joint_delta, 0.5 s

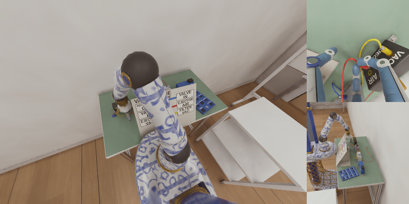R joints -24 26 1 122 -11 23 32, 451 161 47, 18 1 -98, 98 5 18, 38, tips 0 -64 147, 8 1 137, -9 0 137. Torso joints 583. Base. Head -22 54. Camera 8 124 718, 55 -22 -81, -37 -93 0

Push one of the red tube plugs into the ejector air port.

R519507496488507505494485i492498495m509500495
